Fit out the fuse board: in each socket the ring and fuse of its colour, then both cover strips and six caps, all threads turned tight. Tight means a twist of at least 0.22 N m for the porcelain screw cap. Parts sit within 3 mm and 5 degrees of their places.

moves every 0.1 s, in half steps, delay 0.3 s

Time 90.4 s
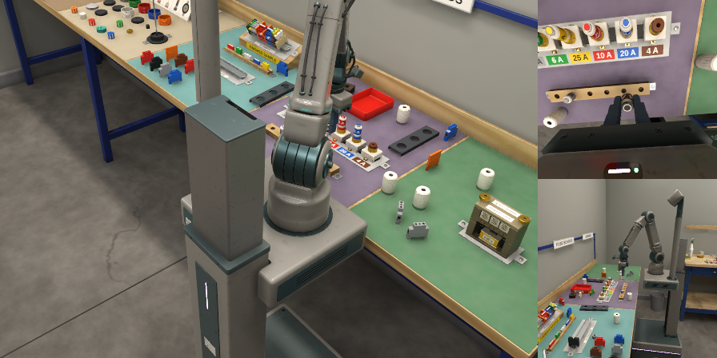C538 R557706582500600500565500424020e537583525

R587540514
R552548508
R522544504
R506536502
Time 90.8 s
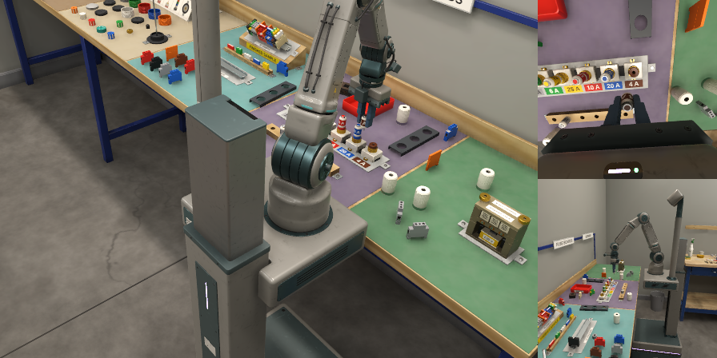C538 R579709585500600499565500424020e549589533

R500522500
R500510500
hold
hold
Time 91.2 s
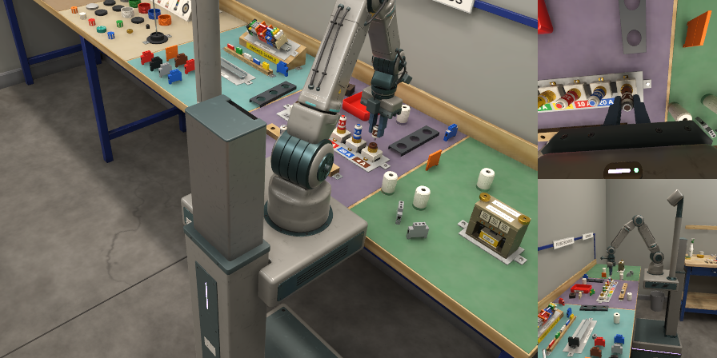C538 R583717586500600499565499424020e553592538

R498500499
R496502499
R496506499
R498508499
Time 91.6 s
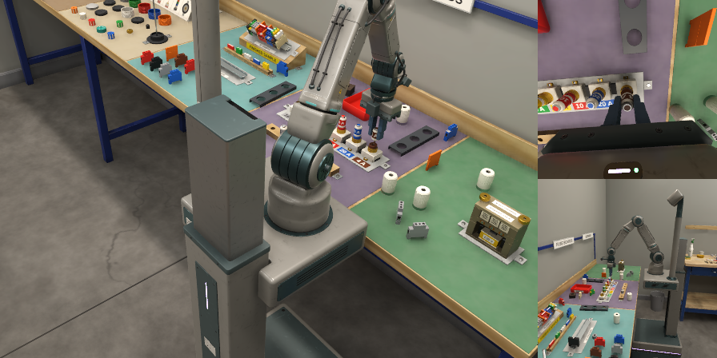C538 R583718586501600500565499424020e553593538

R500510500
R500512500
R500512500
R500512500
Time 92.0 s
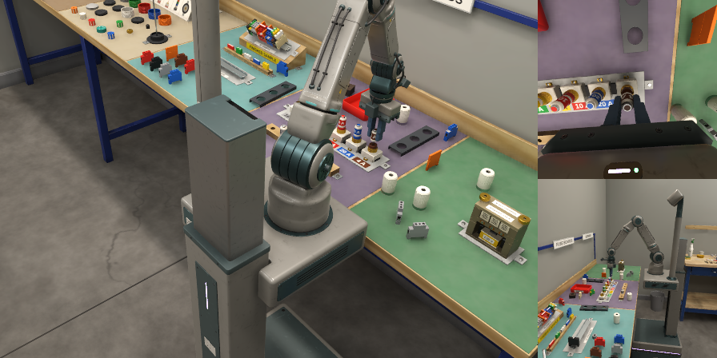C538 R583720586501600500565499424020e553593539

R501510498
R501510498
R500510500
R500508500
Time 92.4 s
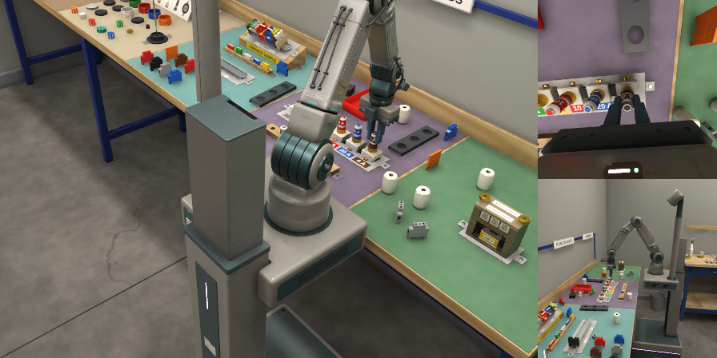C538 R583722586501600500565499424020e554594541

hold
hold
R500500500
hold
hold
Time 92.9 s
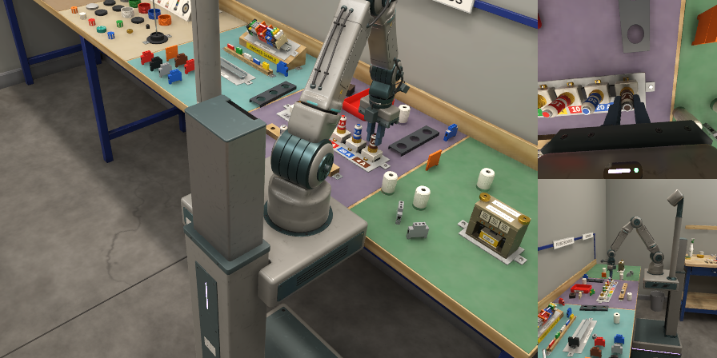C538 R583723586500600500565499424020e555595541

hold
R500500500500500500518
hold
hold
hold
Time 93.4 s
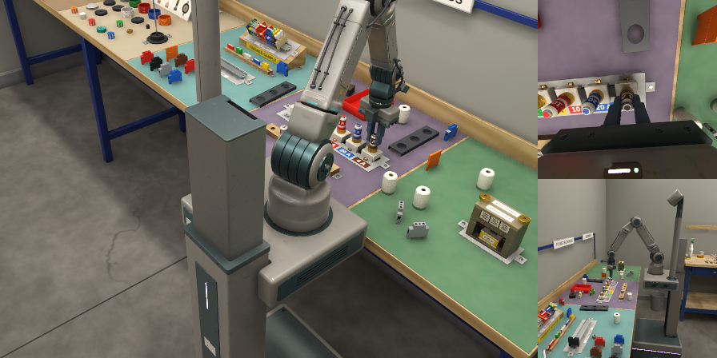C538 R583723586501600500565499424020e554595541

R500492500
R500470500
R500442500
R501414498
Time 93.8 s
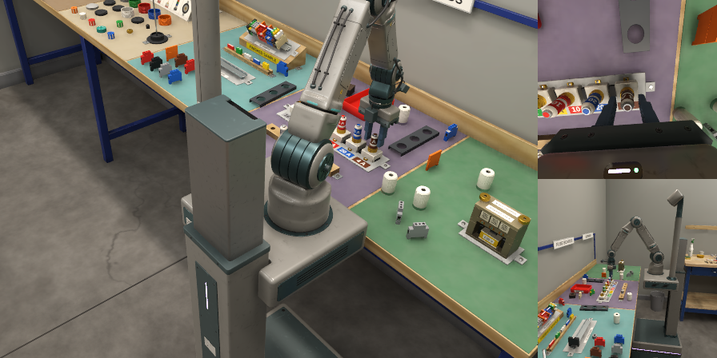C538 R583723586501600499565499424038e554595541

R501396498
R499392498
R497402497
R495424495
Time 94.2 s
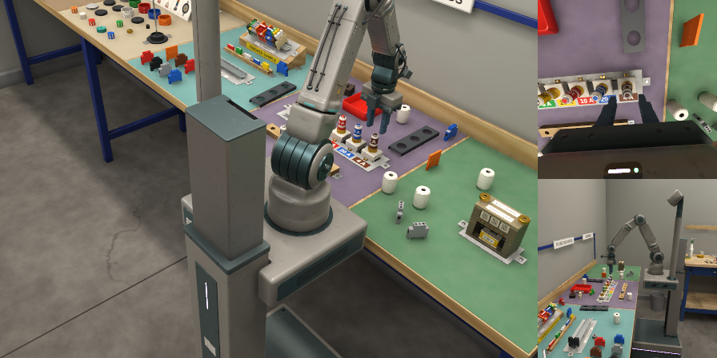C538 R583706586501600500565499424038e548588532

R494452490
R494486490
R494508490
hold
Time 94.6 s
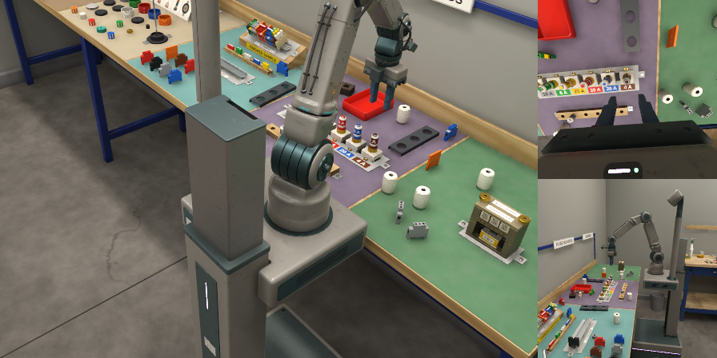C538 R582689584501600500565499424038e542583523

hold
hold
B500500499
B498500495
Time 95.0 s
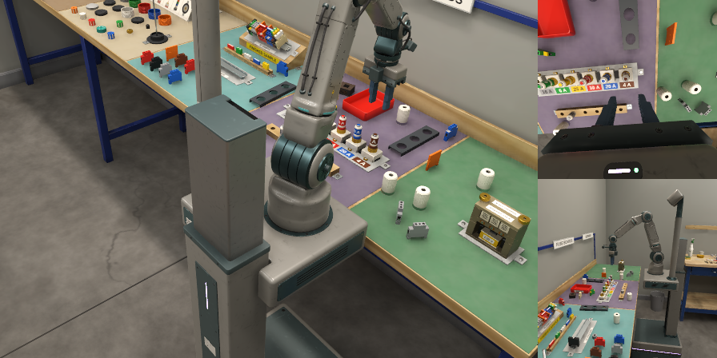C538 R581690583501600500565499424038e542583522

B495500487
B491500477
B488500469
R501500498 B485501462
B482501455
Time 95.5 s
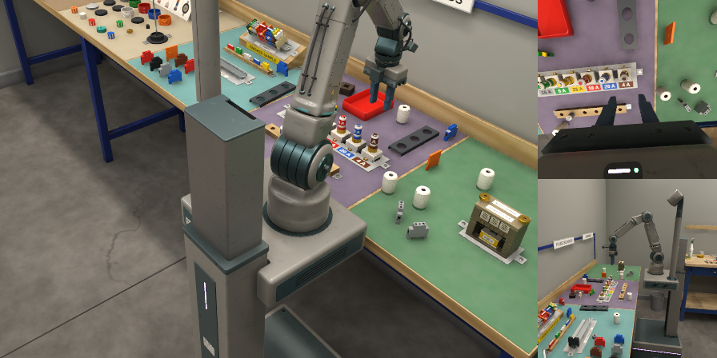C538 R583690580500600500563499422038e541583520

B480501448
B477501443
R501500498 B475501437
B473502431
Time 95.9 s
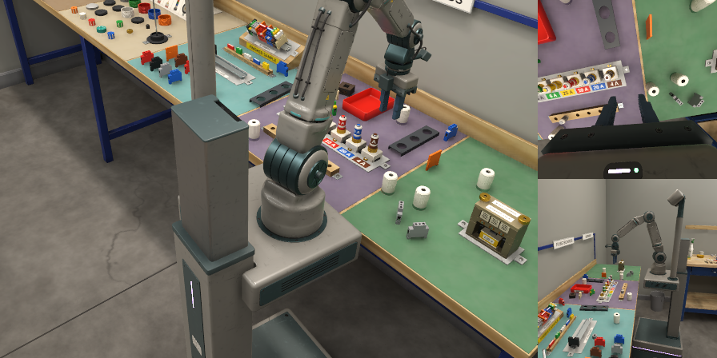C538 R588690568500600499554499416038e540583511

B471502426
B469502423
B468502422
B467503418
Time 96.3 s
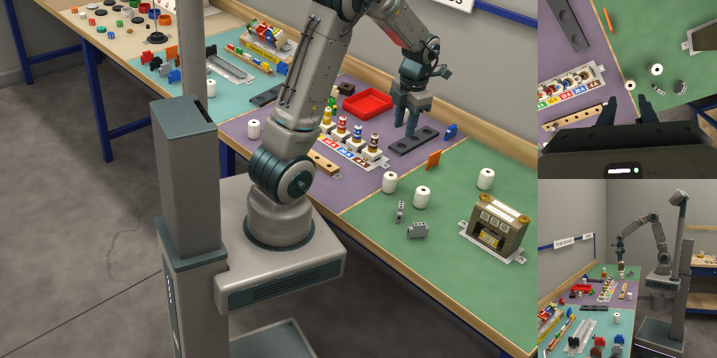C538 R594690541500600499533499406038e535583499

B467503416
B467503416
B467503418
B467503419
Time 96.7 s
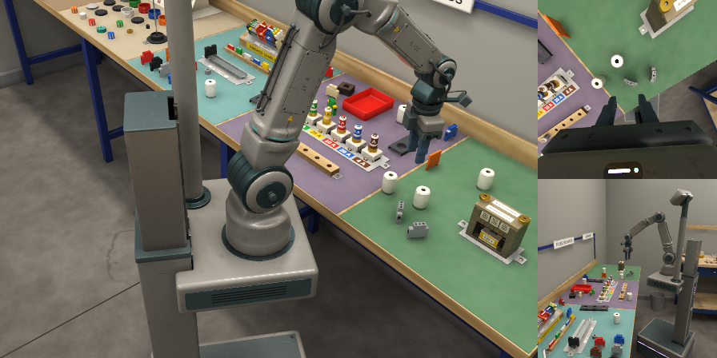C538 R593690512500600499509499400038e525583485

B468503421
B469503424
B471503427
B473502432
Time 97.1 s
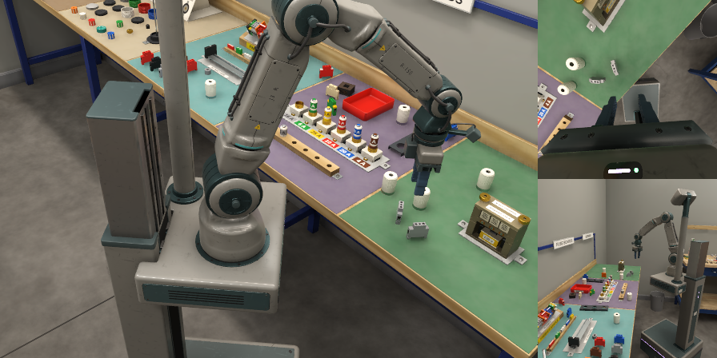C538 R586690487500600499488499401038e513583474

B475502437
B476502442
B479502447
B482502454
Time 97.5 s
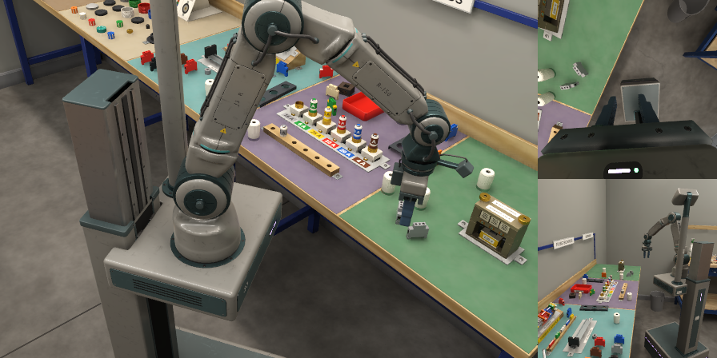C538 R574690464500600500466500406038e500583467

R502500501 B485501462
B487501468
R499500502 B490501476
B494501483
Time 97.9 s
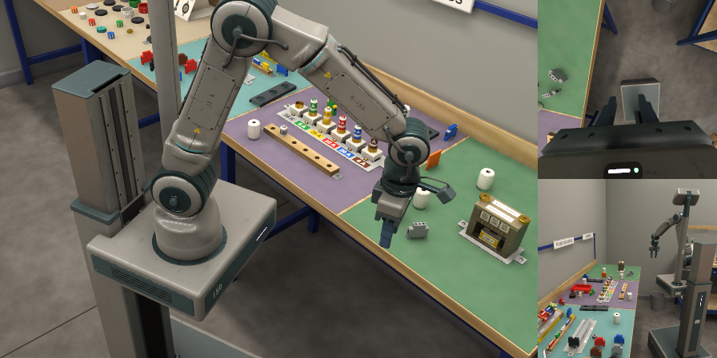C538 R562690448500600500451499413038e491583464

R501500502 B498501492
B496501500
B486501511
B473500526
